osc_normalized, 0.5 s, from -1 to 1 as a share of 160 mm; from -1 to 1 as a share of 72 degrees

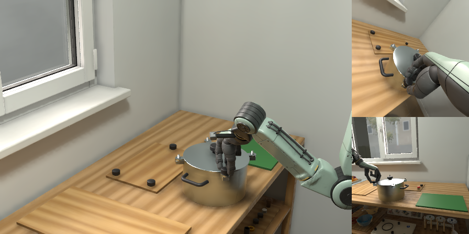R 446 140 940, 5 -3 -100, 82 -56 6, 21, tips 9 36 147, 33 76 150, 5 77 150, -13 52 67. Base. Camera -448 1210 1662, 67 -64 -37, -68 -73 2

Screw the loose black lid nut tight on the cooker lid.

[0.018, 0.007, 0.102, 0.001, 0.000, 0.002, 0.21, 0.045, -0.073, 0.008, -0.006, 0.089, -0.004, 0.013, 0.072, 0.000, 0.000, -0.013, 0.051, 0.000, 0.000, 0.000]
